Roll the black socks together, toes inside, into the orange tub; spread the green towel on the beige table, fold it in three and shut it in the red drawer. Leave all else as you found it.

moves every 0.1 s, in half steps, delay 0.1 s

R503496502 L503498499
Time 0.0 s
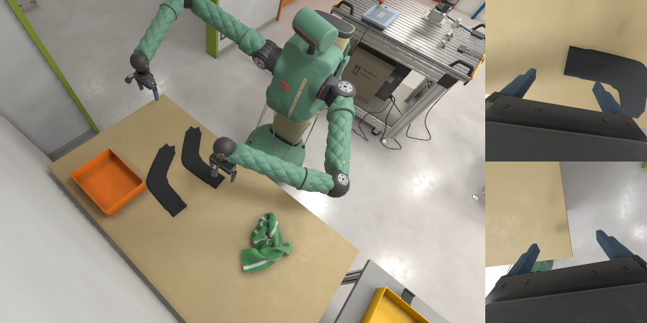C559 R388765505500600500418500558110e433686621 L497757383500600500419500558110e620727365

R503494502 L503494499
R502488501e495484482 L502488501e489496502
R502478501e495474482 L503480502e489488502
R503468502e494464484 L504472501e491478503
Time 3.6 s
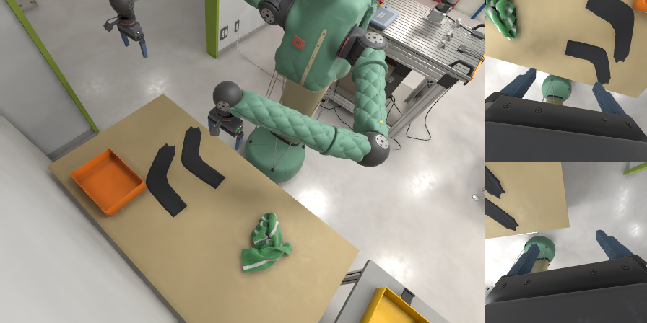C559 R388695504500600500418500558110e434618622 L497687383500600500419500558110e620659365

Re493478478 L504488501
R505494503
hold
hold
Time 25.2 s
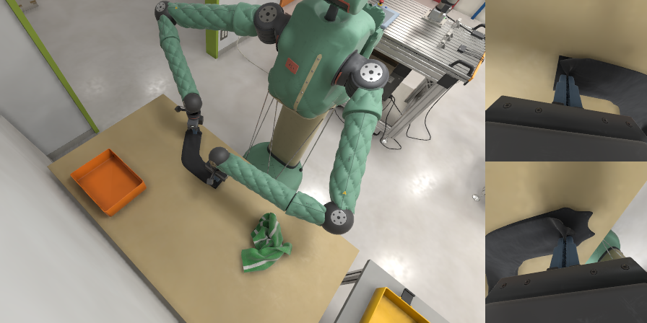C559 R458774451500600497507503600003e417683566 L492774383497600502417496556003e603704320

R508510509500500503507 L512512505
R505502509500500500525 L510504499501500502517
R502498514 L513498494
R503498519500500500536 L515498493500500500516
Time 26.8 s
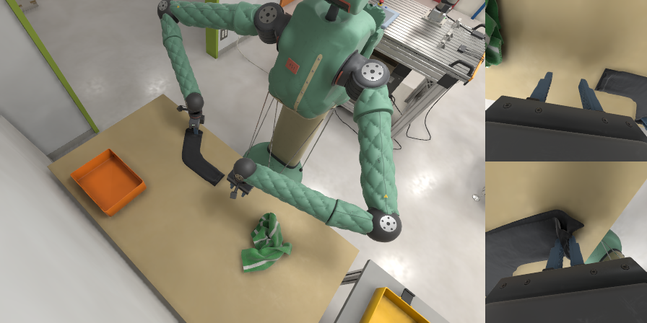C559 R458778455499600494508506600012e419683571 L518756359497600502419496558052e636689311

R502502490501500502494 L583452413500502497500
R502500496503500500500 L583452413499504498505
R502490496507500499500 L582454411
R502476493516500500500 L583454410499502498500
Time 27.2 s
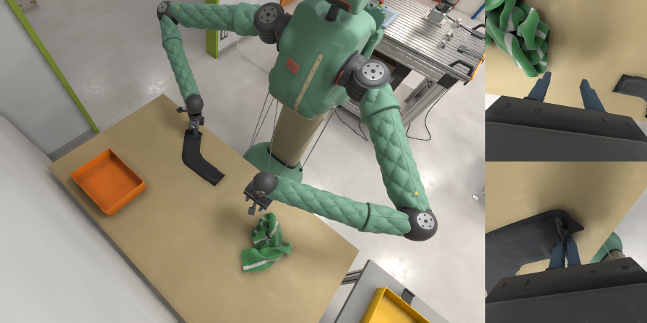C559 R458778453499600495508505600006e418684569 L535746340497600502420497560057e659679311

R502462490526500499500e479502436 L582454411499502498500
R501452486533500498500 L582454411499504498500
R500452479536500498500 L582454414
R501458473537500497500 L583454413499502498503e565468523
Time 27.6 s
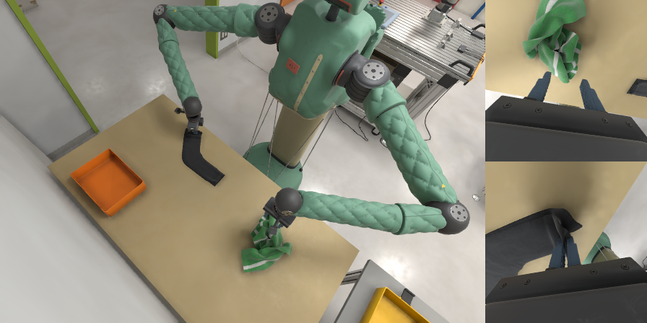C559 R458772451500599511508489599006e414684559 L552736321498600501421498561057e680671316

R499466469537500497500 L582452414499502498500e559468523
R500474466537500497500 L580452412499502498500e551472522
R499486462537500497500 L582452414499502498500
R496498456537500497500e494506373 L582452414499504498500
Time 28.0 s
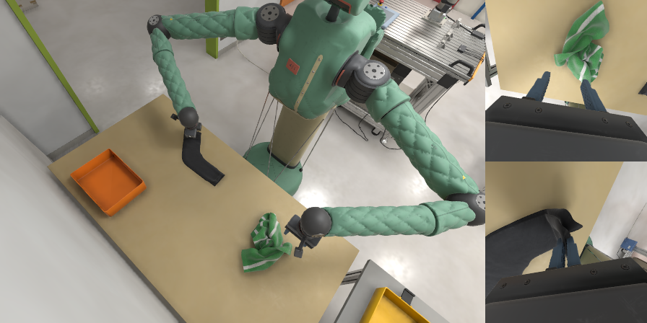C559 R458765444503593537507463592006e411687539 L569727301499600501422499563060e695664322

R498512454534500497490e494486371 L579454416
R498522454530500498500e497472371 L575454419499502498500
R497534463521500500500e501470385 L555466442
R495540470516498500510e506474394 L538474462
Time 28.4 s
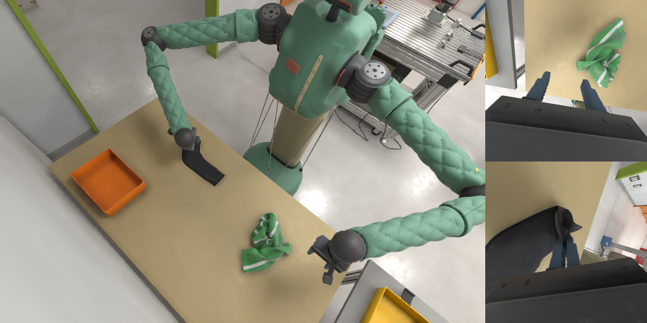C559 R457767434505580559506441580005e410685514 L586718283499600501424499564060e705660328

R497534481510500499504e507482425 L517486486
R499522490507500499516e507490447
R499504498e504492470
R498490504500500500519 L498496504
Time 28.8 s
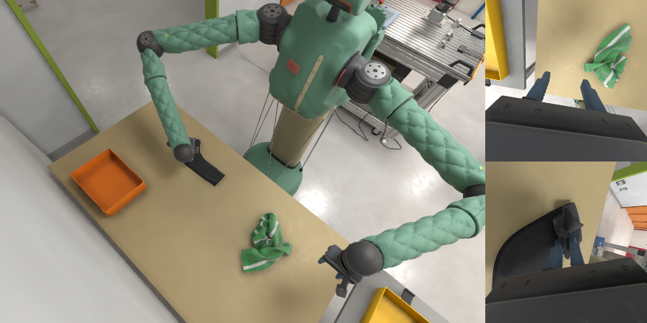C559 R457774429505575566506433574013e410679499 L591715277500600500424499565060e708659329

R500478497 L500496503500502500500
R500470487497500500506e500476476
R499466480493500501500
R498466486483500502500
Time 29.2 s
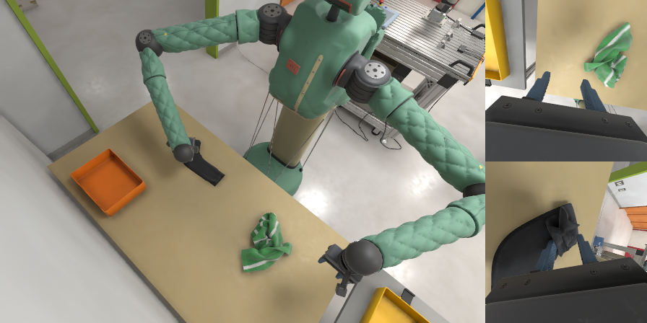C559 R457771428505574567506433574040e410676497 L591715278500600500424500565060e708659329

R501478504470500502500
R501488523457500502509
R502494533452500502500
R502496536447500503500
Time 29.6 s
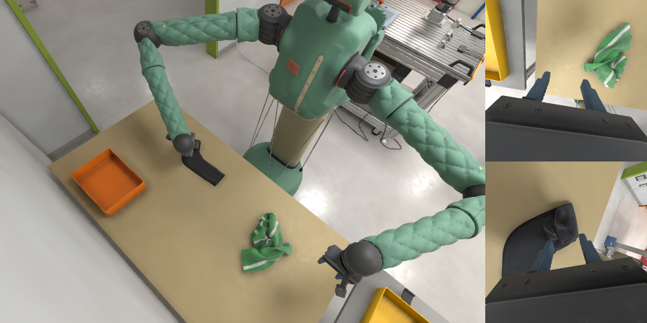C559 R457766427503586551507449586049e408671508 L591715277500600500424500565060e708659329

R502496536447500503500e500492619
R501494531447500503500
R502492530450500503500 L500498500
R502494530452500502500
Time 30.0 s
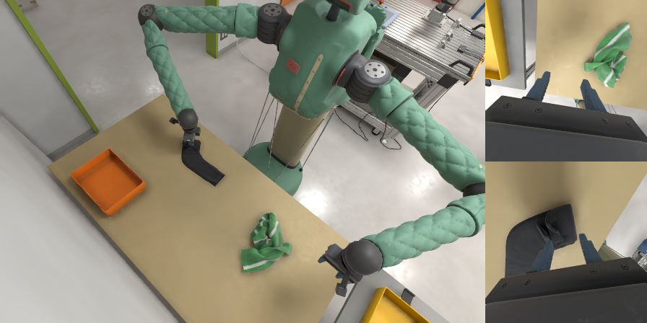C559 R457765434501599515507485599049e407669535 L591715278500600500424500565060e708659329

R502492524462500501500
R502494517474500501500
R501496507489500502500
R500498503496500501500
